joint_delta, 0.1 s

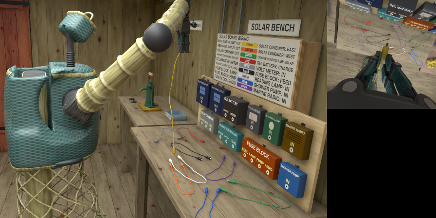R joints 143 37 76 93 128 104 -117, 627 -140 619, 10 -2 -99, -12 -99 0, 13. Torso joints 654. Base. Camera -95 -1675 726, 36 90 -26, 93 -36 5

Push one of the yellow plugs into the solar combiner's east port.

R499500500500499499501487 B500500500
